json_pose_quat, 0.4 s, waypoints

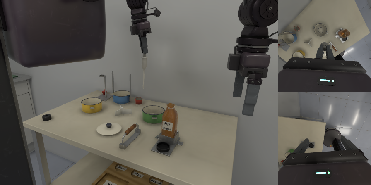R 374 -337 303, 0 0 -100, -85 -53 0, 110. L 488 136 374, 17 -7 -98, -40 -92 0, 11. Base. Camera -115 -494 478, 63 70 -33, 74 -67 0
{"right": {"position": [0.374, -0.337, 0.303], "rotation": [0.000, 0.875, -0.484, 0.000], "gripper": 0.110}, "left": {"position": [0.488, 0.136, 0.374], "rotation": [0.018, 0.975, -0.205, 0.089], "gripper": 0.011}, "base": [0.000, 0.000, 0.000]}

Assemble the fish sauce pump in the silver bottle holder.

{"right": {"position": [0.374, -0.338, 0.303]}, "left": {"position": [0.471, -0.026, 0.373], "rotation": [0.034, 0.939, -0.330, 0.096], "gripper": 0.008}}
